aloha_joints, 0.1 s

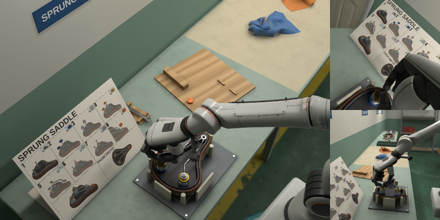R joints -24 -7 123 -1 30 -16, 522 245 118, 3 2 -100, 88 47 3, 0, tips 25 51 155, 26 80 157, 9 63 106, -14 58 94, -30 56 85. Torso joints 371. Base. Camera 9 748 1256, 44 -45 -77, -72 -70 -1
[-0.426, -0.125, 2.145, -0.025, 0.516, -0.279, 0.00, 0.025, 0.051, 0.155, 0.026, 0.080, 0.157, 0.009, 0.063, 0.106, -0.014, 0.058, 0.094, -0.030, 0.056, 0.085, 0.371, 0.000, 0.000, 0.000]

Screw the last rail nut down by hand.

[-0.426, -0.125, 2.146, -0.026, 0.514, -0.277, 0.02, 0.026, 0.047, 0.155, 0.025, 0.084, 0.157, 0.009, 0.063, 0.106, -0.014, 0.058, 0.094, -0.030, 0.056, 0.085, 0.371, 0.000, 0.000, 0.000]
